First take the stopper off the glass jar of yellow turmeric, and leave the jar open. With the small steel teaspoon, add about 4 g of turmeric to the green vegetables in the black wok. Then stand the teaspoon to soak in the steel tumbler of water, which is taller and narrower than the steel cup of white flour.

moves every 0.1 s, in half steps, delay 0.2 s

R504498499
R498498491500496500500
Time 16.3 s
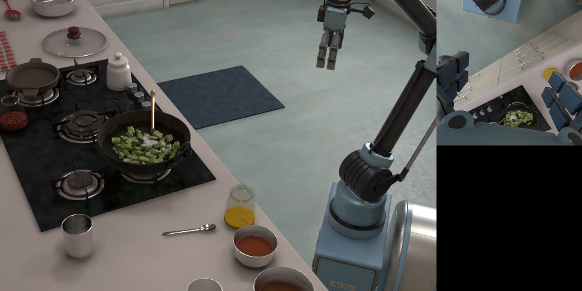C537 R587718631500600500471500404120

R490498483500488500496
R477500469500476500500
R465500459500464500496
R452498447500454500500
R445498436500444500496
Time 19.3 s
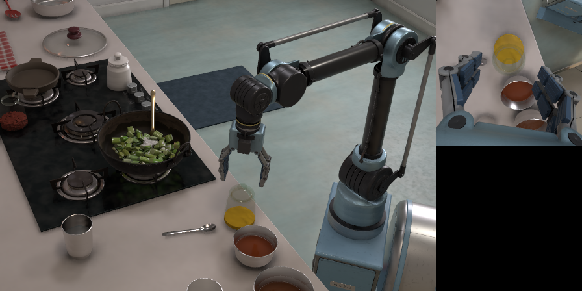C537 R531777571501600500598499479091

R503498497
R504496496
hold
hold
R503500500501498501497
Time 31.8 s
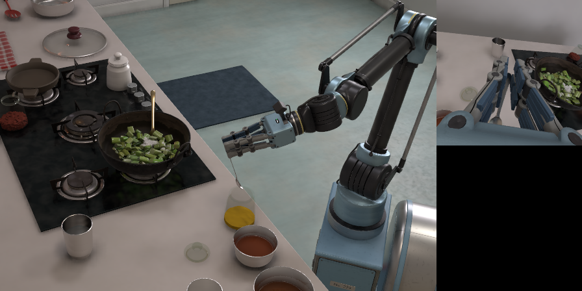C537 R521752569407531480479500598012

hold
hold
R503500497
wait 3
R507514499500502503500
R509532498
R510550499500500506500
R510560499500500506500
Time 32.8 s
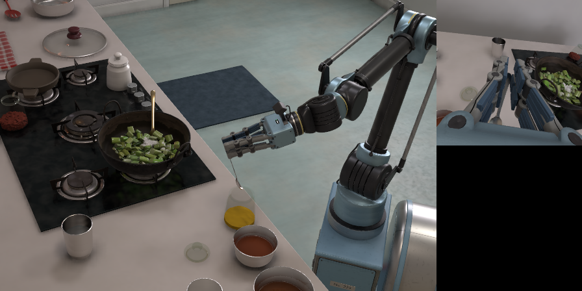C537 R522753569407531480479500598012

R511564501498500507500
R514562501498500507500
R517558501500500508500
R518552499498500510500
R513540499498500507500
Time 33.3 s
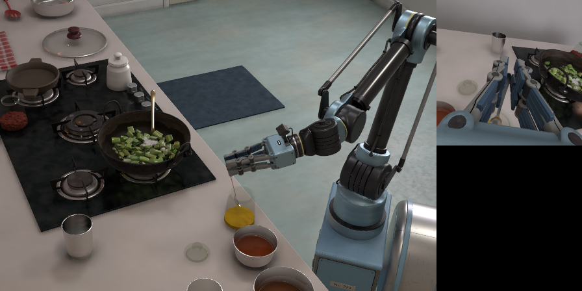C537 R524768569405524480480500598012

R508530500500500503500
R506522500
R504518499
R503510497
hold
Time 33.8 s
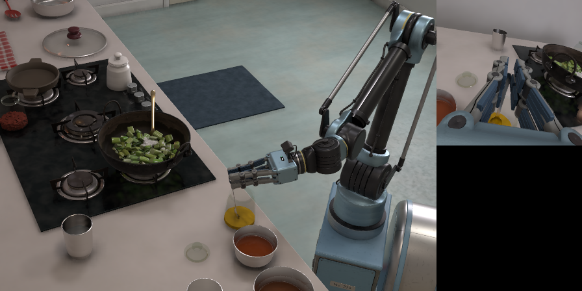C537 R526779570404518480480500598012

hold
hold
hold
hold
hold
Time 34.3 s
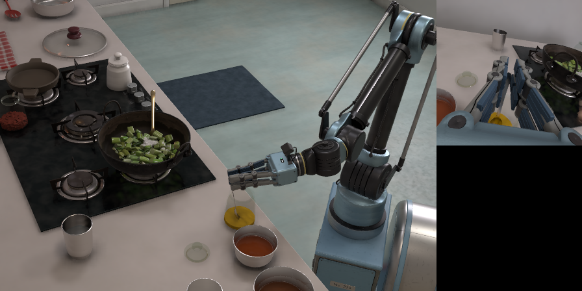C537 R526779570404517480480500598012

hold
R503500500
R501494499502500493500
R499494499502500487500
R494500497505500482500
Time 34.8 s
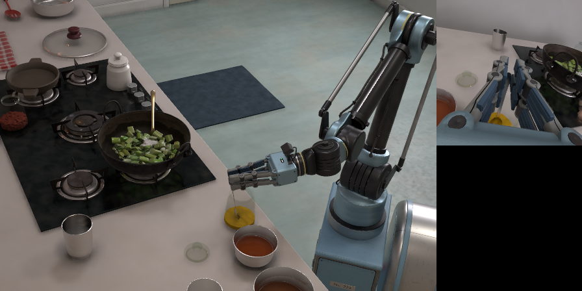C537 R526779570404517480480500598012

R493506495505500476500
R494508497506500473500
R497510497504500472500
R497510497506500473500
R497508497505500476500
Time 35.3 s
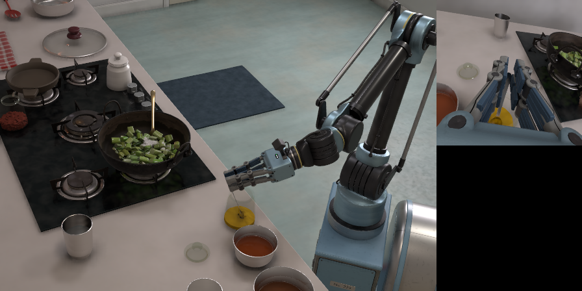C537 R524780569408535481480500598012

R497506497505500476500
R492496497504500478500
R482484495504500478500
R472480493504500475500
R465480491506500471500
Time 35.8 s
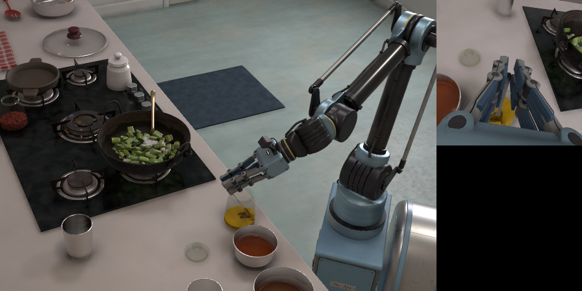C537 R522782569419556483480500598012

R462482491507500466500
R461480490507500466500
R459478491506500471500
R462474491505500476500
R472464493505500482500
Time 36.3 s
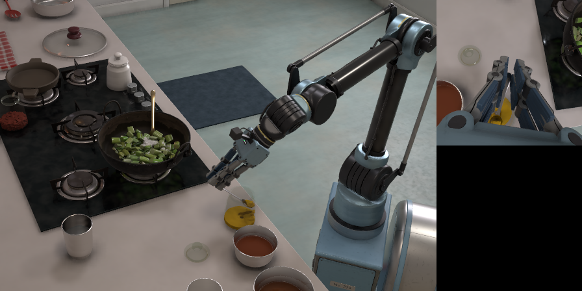C537 R512778567437577487479500598012

R485454495503500489500
R494452497500500494500
R497460497500500497500
R499476499
hold
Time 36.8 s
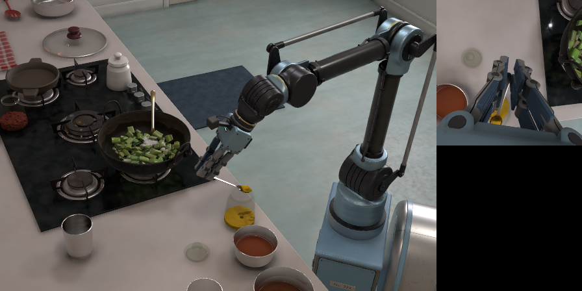C537 R506768565450586489479500598012

hold
hold
hold
R504498499501500499500
R503488500501502499500
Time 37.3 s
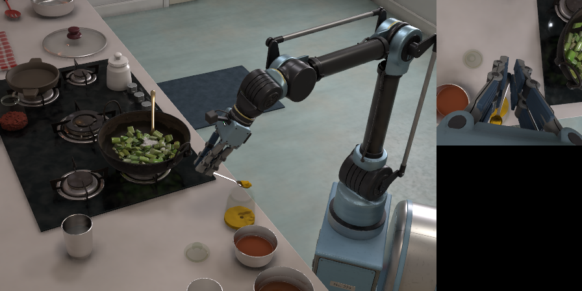C537 R505765565450586489479500598012

R500472503
R495452507500504500500
R491430514499506501500
R478422526499510501500
R457430542500512503500
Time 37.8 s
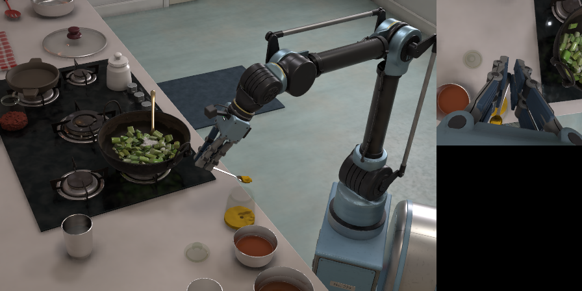C537 R504760566451587491481500598012

R438454556501514501500
R426478567501514501500
R419492571500514503500
R419496571501514504500
R420498573503514503500
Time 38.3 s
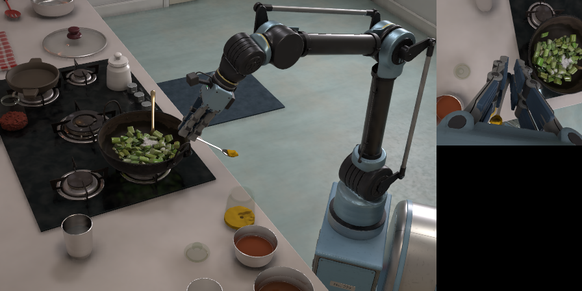C537 R491746578450587495491500600012

R420498573501514501500
R420498573501514501500
R420498573501514504500
R420498573501514504500
R420498573501514501500
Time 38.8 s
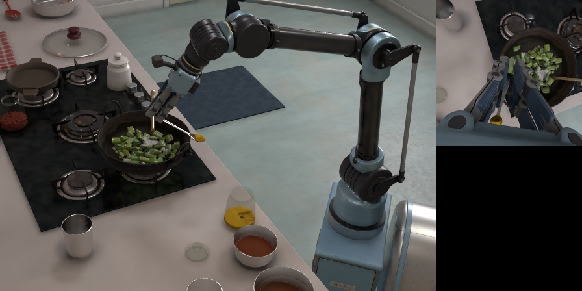C537 R469745597449586502503500600012

R420498573501514501500
R421498574501514501500
R423500573503514506500
R427506569502514509500
R445514558505512514500
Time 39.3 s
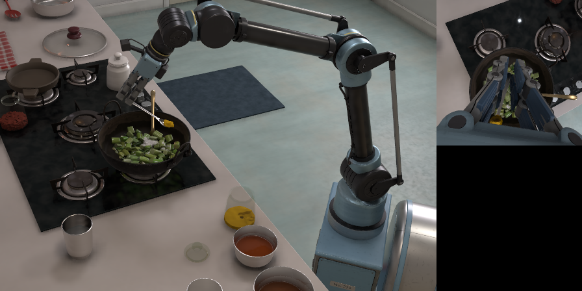C537 R447745616449586508516500599012

R465524545506510522500
R487530525507508529500
R503534516510506532500
R520524504511504533500
R530504494510502534500
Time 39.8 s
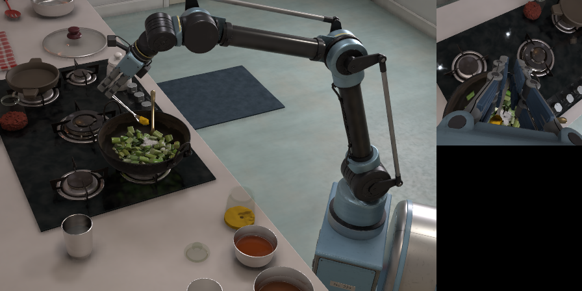C537 R434750630438577516525500597012

R540488488511500536500
R545482487511500536500
R548484484511500536500
R548488484511500536500
R548490484512500537500
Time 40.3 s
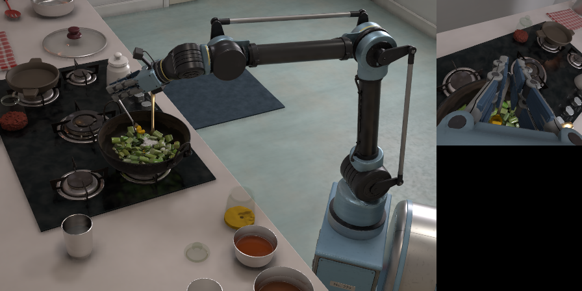C537 R441751630417551523527500596012

R549492485511500539500
R546496485510500534500
R537500488509500527500
R524500491505500517500
hold
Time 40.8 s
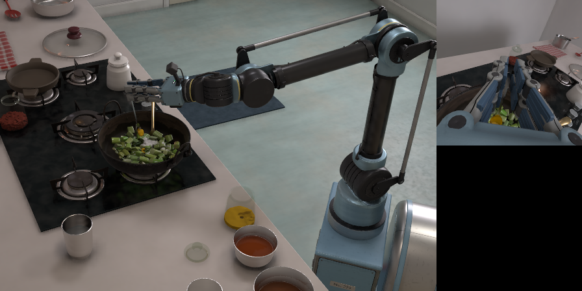C537 R454749626405519527527500596012

R504498499501500501500
hold
hold
hold
hold
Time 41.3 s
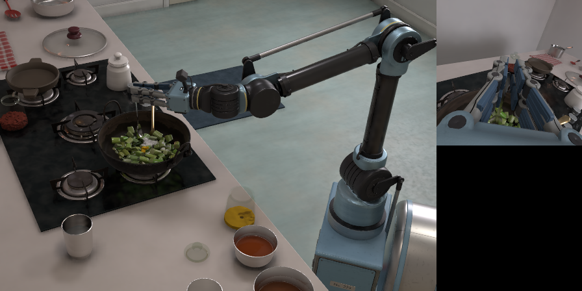C537 R456750625404510527527500596012

hold
R501496501
hold
hold
hold
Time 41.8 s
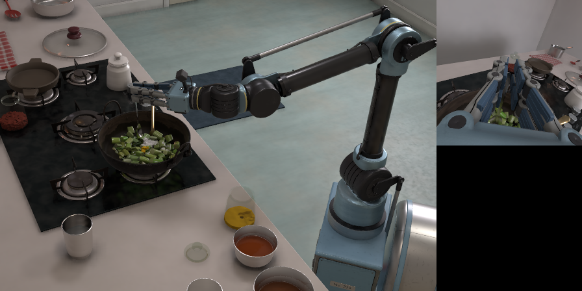C537 R456750625404510527527500596012

hold
hold
hold
hold
hold
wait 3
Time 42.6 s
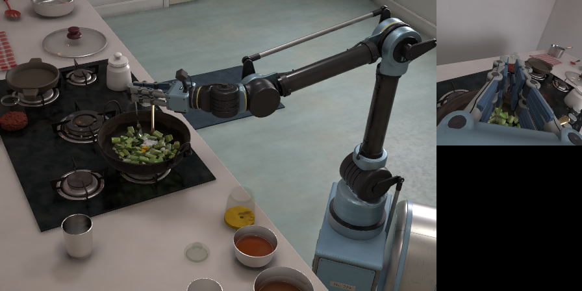C537 R456750626404510527527500596012

R503478497500502500500
R506458495499502499500
R510430493499504499500
R516412488499506499500
R537418469499510496500
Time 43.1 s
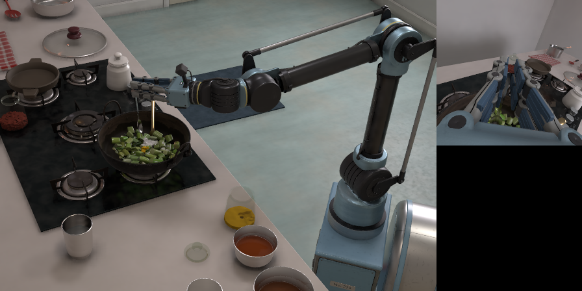C537 R457744625405512528528500596012

R560438451499512496500
R578466437499514496500
R585488433496514496500
R588498431496514496500
R588500431496514493500
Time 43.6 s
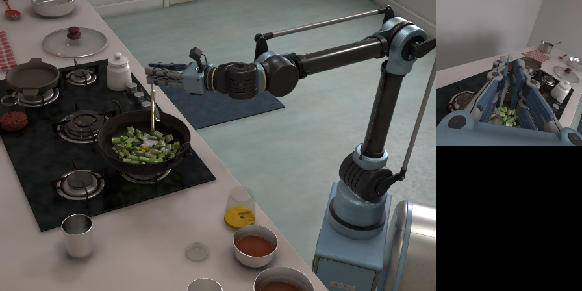C537 R470729615409517537538500593012

R588500431496514493500
R588500431497514494500
R590502432497514494500
R590502432496514493500
R588502433496514493500
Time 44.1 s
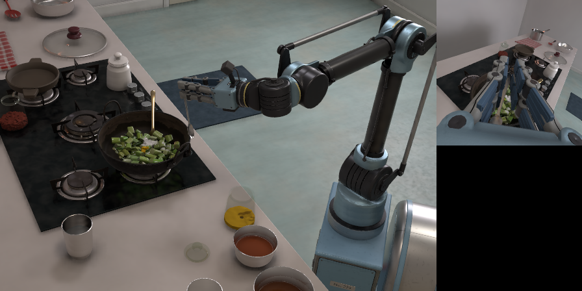C537 R494729598415522547548501587012

R587506432496514493500
R582528436497514494500
R573552444497512494500
R553576460499510496500
R534588472499508496500
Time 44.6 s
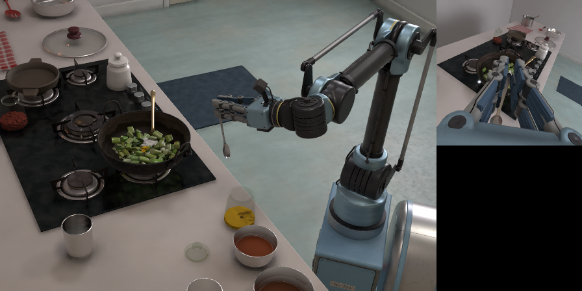C537 R516733582422528556558500581012

R521576484
R515552489497502497500
R509526495
hold
hold
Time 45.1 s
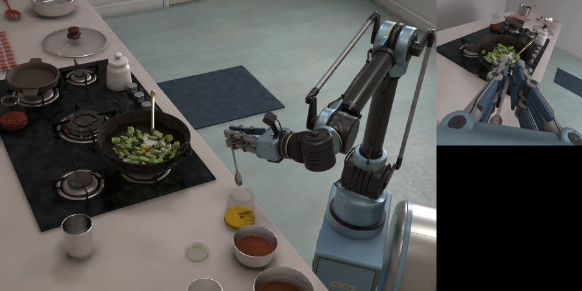C537 R523751577425531559562500579012

hold
R503518497
R504538496501500501500
R507556493
R510564493501500501500
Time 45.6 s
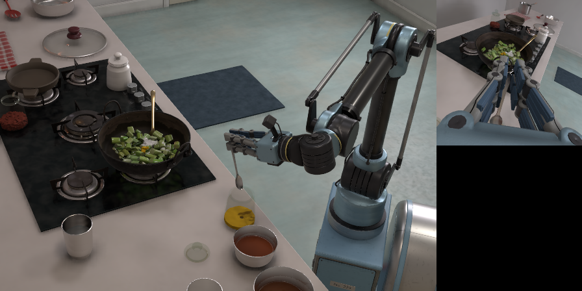C537 R523754576425531559562500579012

R512568492503500503500
R513564491504500504500
R512554489505500506500
R510542491505500506500
R509532495
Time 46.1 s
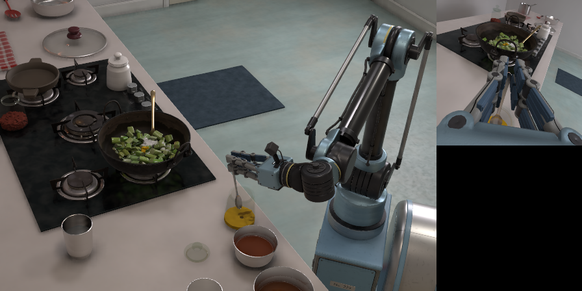C537 R526771575424526560562500579012

R504524496
R500516500495500494500
R497512503489500488500
R495510507484500482500
R495508507483500478500
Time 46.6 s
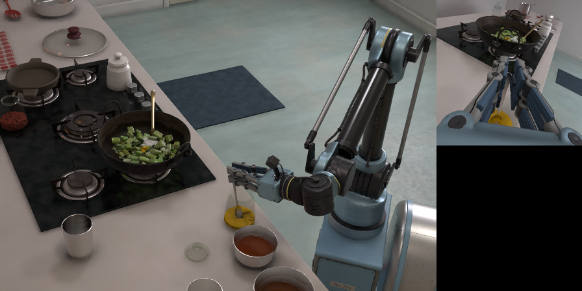C537 R526778574424526560562500579012

R498510504481500476500
R499512501481500479500
R497510503484500482500
R497506503485500481500
R494494508487500482500
